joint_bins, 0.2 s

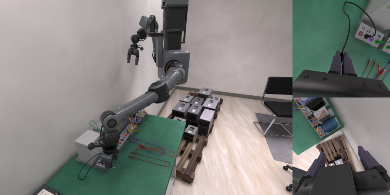R joints -1 141 47 138 -53 49 145, 313 -185 482, 18 5 -98, 61 -79 7, 94. L joints 89 59 -108 41 -69 23 -122, 533 638 156, 18 -13 -98, -33 -94 6, 10. Torso joints 510. Base. Camera 417 1217 817, -14 -88 -45, -99 17 -2

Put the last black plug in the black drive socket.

128 128 128 128 128 128 127 255 142 150 146 169 128 115 135 1 128 128 128 128
